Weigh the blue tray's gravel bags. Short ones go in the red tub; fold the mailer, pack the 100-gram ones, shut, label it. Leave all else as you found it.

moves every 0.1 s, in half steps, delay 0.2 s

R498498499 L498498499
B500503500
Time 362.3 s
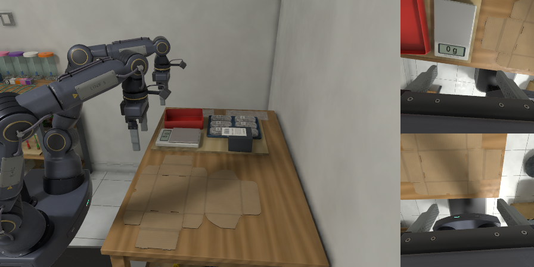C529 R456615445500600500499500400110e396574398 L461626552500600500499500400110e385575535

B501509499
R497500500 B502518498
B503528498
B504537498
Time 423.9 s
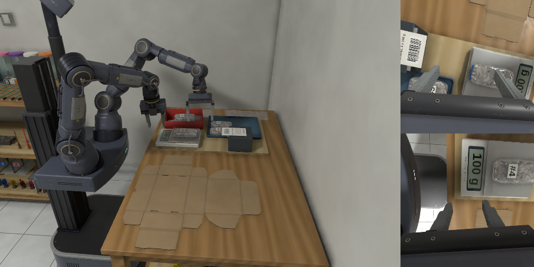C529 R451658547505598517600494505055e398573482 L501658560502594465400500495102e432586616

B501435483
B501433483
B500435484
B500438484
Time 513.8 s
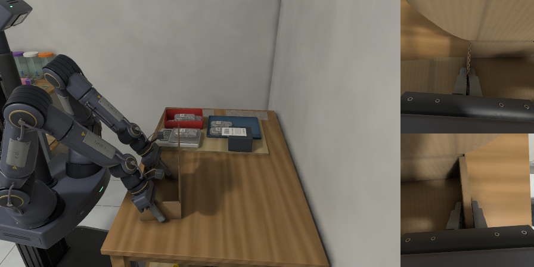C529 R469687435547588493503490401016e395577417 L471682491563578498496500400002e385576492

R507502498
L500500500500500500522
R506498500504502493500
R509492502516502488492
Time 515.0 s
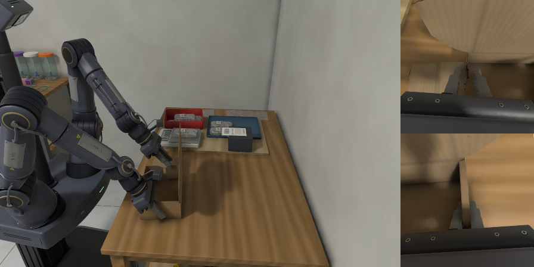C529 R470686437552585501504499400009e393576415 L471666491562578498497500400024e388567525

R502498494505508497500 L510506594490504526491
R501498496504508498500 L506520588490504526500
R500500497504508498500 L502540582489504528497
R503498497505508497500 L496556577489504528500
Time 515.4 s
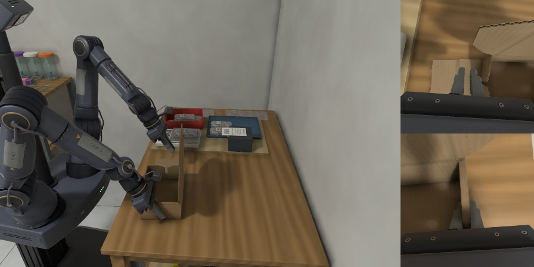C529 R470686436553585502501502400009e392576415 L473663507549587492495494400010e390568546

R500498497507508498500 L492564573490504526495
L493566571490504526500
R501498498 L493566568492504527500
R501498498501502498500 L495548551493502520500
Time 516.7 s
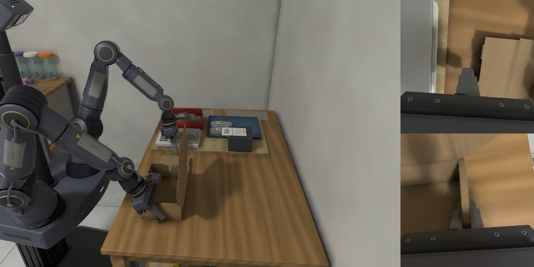C529 R471686436553585502494506400009e392576416 L472684535516596479496479402000e406573549

hold
L498512490
L497524479
L498518472
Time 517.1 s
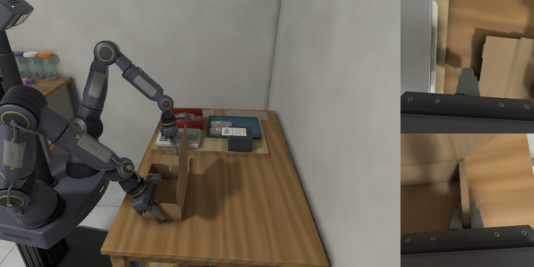C529 R471686435553585502494506400009e392576415 L472684534517596479496479402000e406573549

L498504472
L497498482
hold
hold
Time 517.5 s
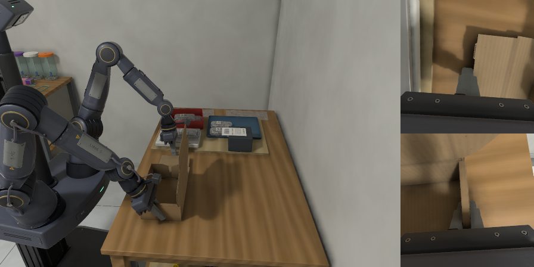C529 R471686435553585501494506400009e392576415 L472688529517596479496479402000e409574547

R500504500 L497498495
R500508500 L497498492
R499512502498500499500 L496498489
R499516502 L498498487
R499518502493500499500 L498494487503502500500
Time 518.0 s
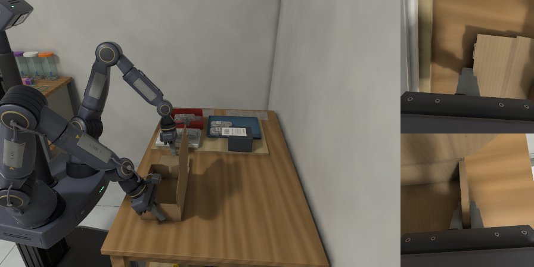C529 R471686435553585501494505400009e392576415 L472688529517596479496479402000e409574546

R499518502490500499500 L498488485507502501500
R499518502490500499500 L498484485513500501500
R500516503490500499500 L497480482516500500500
R500516503490500499500 L497474476518500500500
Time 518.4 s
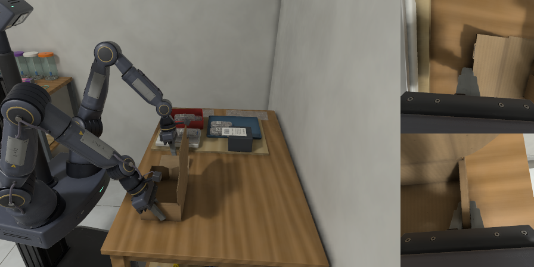C529 R471686435553585496494499400009e393576419 L472686528516597483496484401000e409573545

R500516503490502499500 L497468470520500499500
R500516503491502498500 L498466463514500499500
L498472460506500500500
L498486472
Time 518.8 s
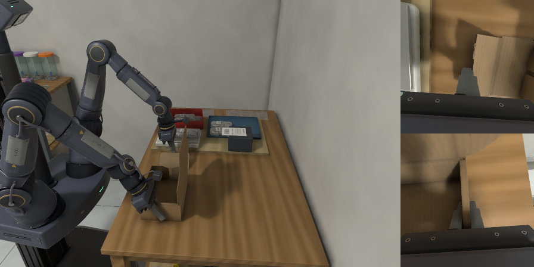C529 R471686435552585494495497400010e393576420 L472679524517598498496499400000e405571539

L499498486500500500500
hold
hold
hold
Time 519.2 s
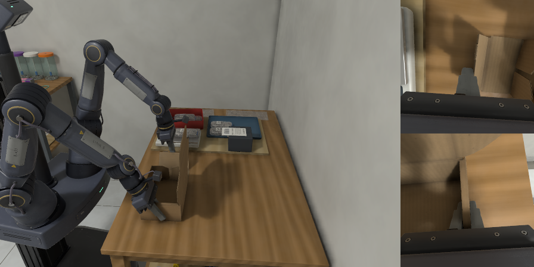C529 R471686435552585495494497400009e393576420 L472677520517599500496500400000e403570536

hold
L506512502483502501500
L512524505469504502500
L510530506462502501500
L504526501462500501500
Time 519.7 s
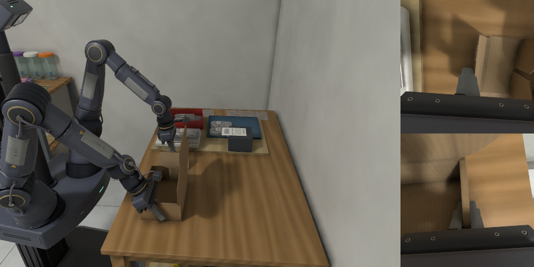C529 R471686435552585495495497400010e393576420 L472679520516598492495492400000e404570538

L500524494462500501500
L498524485463500502500
L497524473465500504500
L496522465466500502500
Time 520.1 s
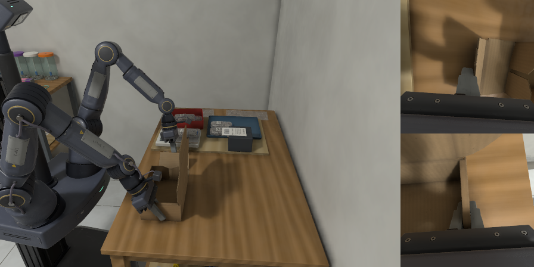C529 R471686435552585495495497400010e394576420 L473683521516592465495465406000e409574548

R500516503 L499516465470500500500
L497502473477500499500
L496484480489498498500
L498466487500496494515
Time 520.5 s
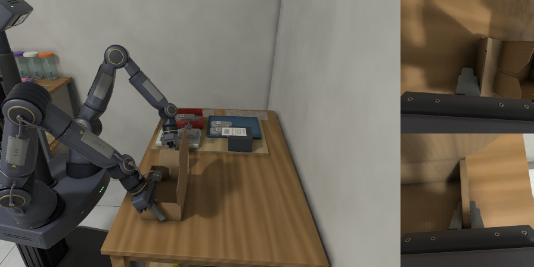C529 R471686435552585495494497400010e393576420 L473687514514582444495444417000e415578554

L499454492516494490500
L498450496528492487540
L497444495533492484500
L499442492534494482540
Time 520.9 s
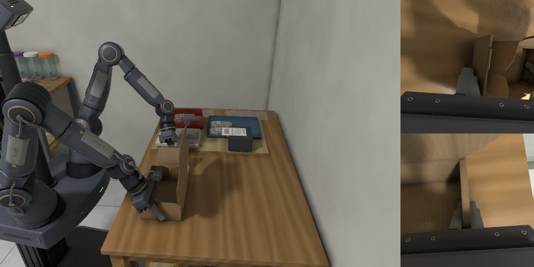C529 R471686435552585495494497400009e393576420 L473680512520583449495449414004e409576553

L506452487529494485529
L510466485522496487530
L513474485518496489500
L513476485516496490500
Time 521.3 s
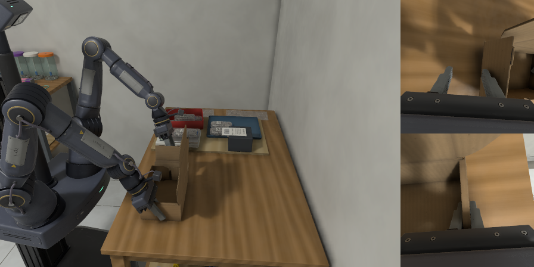C529 R471686435552585495494497400009e393576420 L473669509532590470494470405062e396570550

L509484489
L503494497
L500498500500500500500
hold
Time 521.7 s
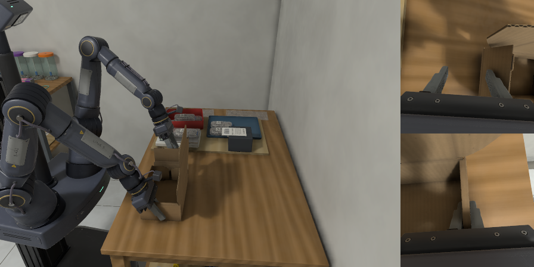C529 R471686435552585495494497400010e393576420 L475665507538590479494479402070e394569548

L500500500
hold
R503508497
R505498491491502498509
R505496486489502498500
R507496483487504497500
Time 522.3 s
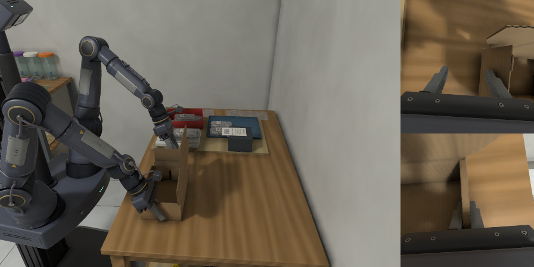C529 R471686435552585495494497400010e393576420 L476665507538590479494479402070e394569548

R504502490486504498500
R502506494484502500500 L498498496501500498510
R500510497487502499500 L504494474508500494500
R500516497 L511492451513498488500
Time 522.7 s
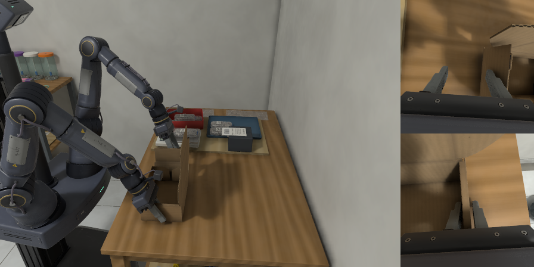C529 R471685433552585489493491401019e394576422 L476665507538590479494479402070e394569548

L515496438517498483500e511492430
L513506440519498485500
L508522446519498487500
R503512497 L501538456518498489490
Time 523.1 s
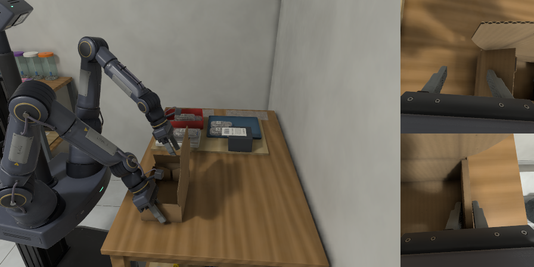C529 R471686433551585485493487401019e395576424 L478664499545589486494488401080e396568540

L498550463
L497558476504500498472
L498554490
L497542495
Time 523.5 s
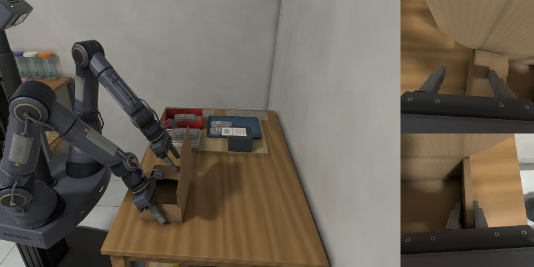C529 R471686433550585485493487401019e395576423 L478671489551586497494499400075e398569521

L499524502
L499510502
hold
hold
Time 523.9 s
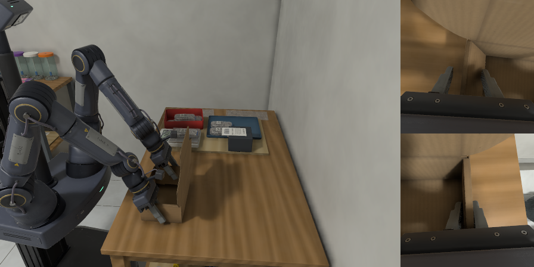C529 R471686433550585485493487401019e395576423 L478679487551586497494500400052e401571512

L506506502504506498482
L511512502508508499467
L510514504508506499500
L503512505506502500461
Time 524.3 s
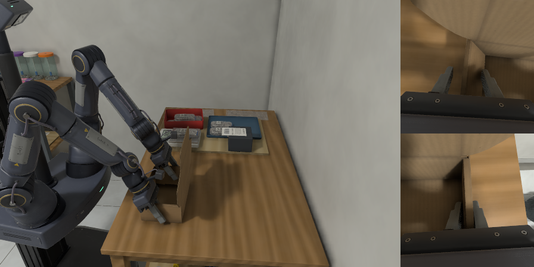C529 R471686433550585485493487401019e395576423 L479680487551586497493501400052e401571511

L500510506506500500500
L500506506508500499500
L500506506510500498500
L499506510510498498500
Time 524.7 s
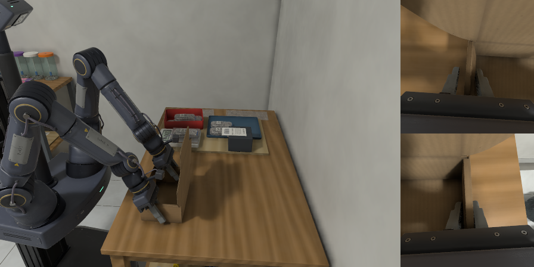C529 R471686433550585485493487401019e395576423 L480683487551586500490506401022e403573508

hold
hold
L501504508504500501500
hold
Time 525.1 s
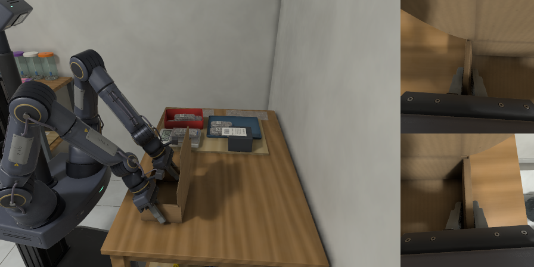C529 R471686433550585485493487401019e395576423 L480683487553585504490511401014e402574504

hold
L499512507
L499520504
L499524504
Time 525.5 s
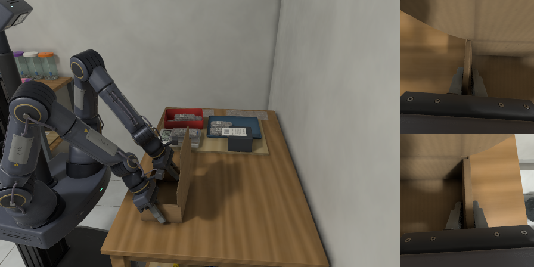C529 R471686433550585485493487401019e395576423 L480683487552585504489511401014e402574504

L499522504
L499522504
L499526504
hold
